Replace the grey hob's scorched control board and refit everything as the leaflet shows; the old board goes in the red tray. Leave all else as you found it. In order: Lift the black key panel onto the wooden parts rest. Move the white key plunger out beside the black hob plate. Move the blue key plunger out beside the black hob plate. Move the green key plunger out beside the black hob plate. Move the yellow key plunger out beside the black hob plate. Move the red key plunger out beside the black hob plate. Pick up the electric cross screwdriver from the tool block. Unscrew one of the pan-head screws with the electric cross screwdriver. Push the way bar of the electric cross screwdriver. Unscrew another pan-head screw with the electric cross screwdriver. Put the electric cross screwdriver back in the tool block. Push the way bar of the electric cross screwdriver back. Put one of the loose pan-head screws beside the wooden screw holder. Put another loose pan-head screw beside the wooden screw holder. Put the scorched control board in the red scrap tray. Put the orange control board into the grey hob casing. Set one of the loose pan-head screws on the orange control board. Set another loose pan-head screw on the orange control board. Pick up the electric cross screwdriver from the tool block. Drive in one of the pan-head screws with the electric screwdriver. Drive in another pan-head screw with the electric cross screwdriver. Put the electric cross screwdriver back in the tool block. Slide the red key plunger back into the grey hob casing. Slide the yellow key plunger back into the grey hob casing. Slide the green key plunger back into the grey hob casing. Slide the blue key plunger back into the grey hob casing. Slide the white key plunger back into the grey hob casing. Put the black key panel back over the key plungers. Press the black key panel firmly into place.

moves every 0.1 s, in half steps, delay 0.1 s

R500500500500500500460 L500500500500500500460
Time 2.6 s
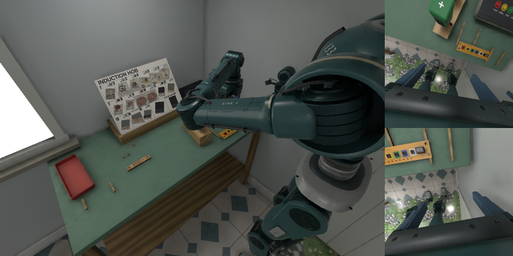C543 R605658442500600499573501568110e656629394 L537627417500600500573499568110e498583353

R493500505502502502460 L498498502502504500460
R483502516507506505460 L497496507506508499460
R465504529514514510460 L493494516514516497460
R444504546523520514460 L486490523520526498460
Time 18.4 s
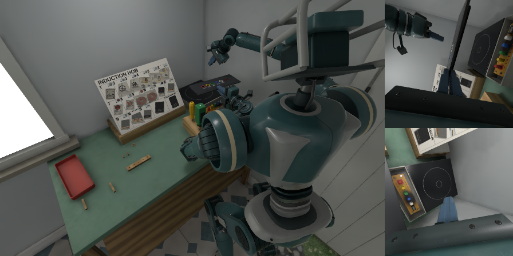C543 R525615507462579549452438562000e610584443 L530625458454500589500600500004e494661386

R564498535500508500500 B491510521
R566500536500508500500 B490510522
R568500538500510500500 B490510522
R570500535500510500500 B490510522
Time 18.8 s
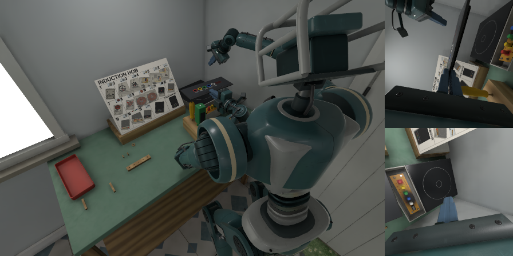C543 R525615507462579549452438562000e610584442 L519625450448500586500600500004e488662376

R568500536500508500500 B490510522
R564500537500508500500 B491510522
R562500535500508500500e535496501 B491509520
R557502530500508498500 B492508518
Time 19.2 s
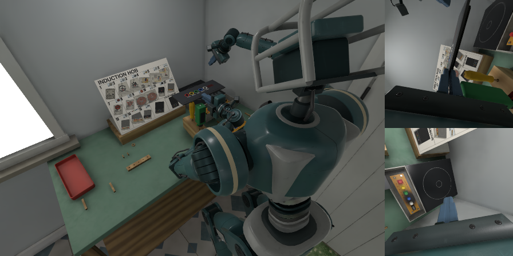C543 R525615507462579549452438562000e609585440 L509625441443500582500600500004e483662365

R552500527500508500500 B493507517
R543500524500506500500 B494507515
R534500520500504500500 B495506512
R527500515500504500500 B496504509
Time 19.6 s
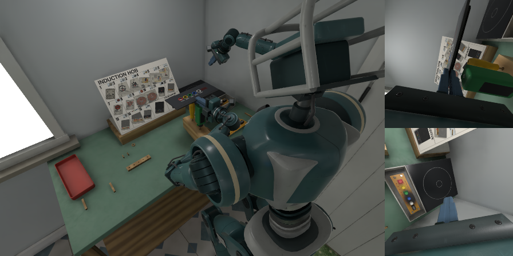C543 R525615507462579549452438562000e607585439 L502625434439500579500600500004e480662357

R520500510 L500498500 B497502506
R511500506 B498501503
R498500500
R498500498 B501501502
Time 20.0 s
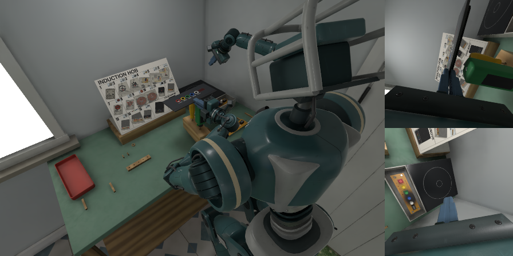C543 R525615507462579548452438562000e607585438 L500625432438500578500600500004e479662353

R508500500500502500500 L500500500 B501501504
R519500502500504500500 B501501507
R527498503500504500500 B501502509
R534500506500504500500 B502502511
